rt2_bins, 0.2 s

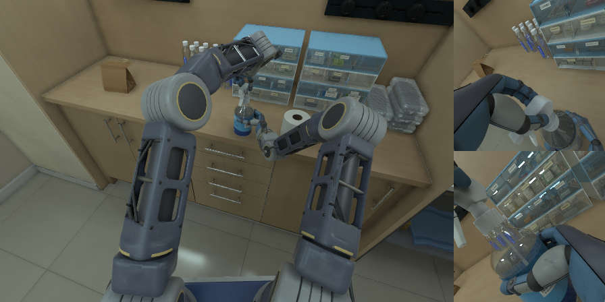R 867 -90 89, 55 83 0, 83 -55 0, 69, tips 14 -2 105, 18 80 106, 4 80 106, -10 80 102. L 870 -88 218, 17 -22 -96, -79 -62 0, 22, tips 15 -21 105, 20 -58 106, 6 -53 105, -8 -34 56. Camera 143 -2 633, 69 -2 -72, -2 -100 0

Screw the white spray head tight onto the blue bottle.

0 128 128 128 128 128 128 82 128 128 128 128 128 128 128 128 128 128 128 128 128 128 128 143 138 65 239 129 117 124 128 133 127 127 133 126 128 128 126
